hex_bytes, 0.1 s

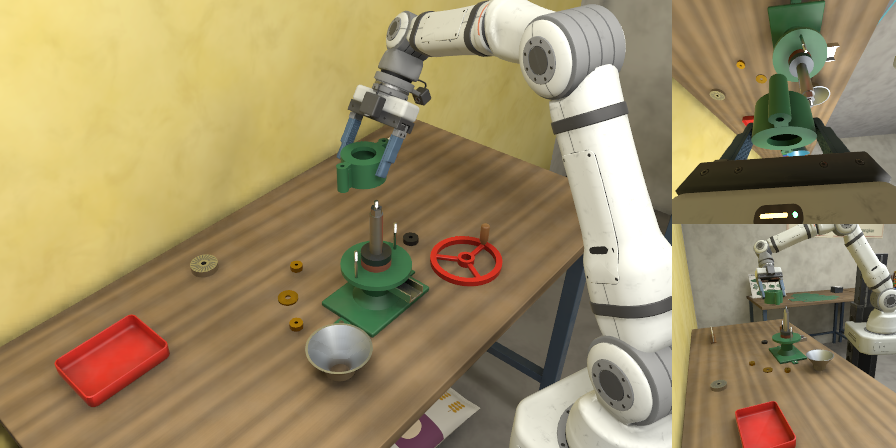R 26 610 984, -39 82 -42, 72 -1 -69, 80. Base. Camera 1709, -2 60 80, 100 3 0

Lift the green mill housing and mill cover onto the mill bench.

8DD72188B8008008005D6800800800
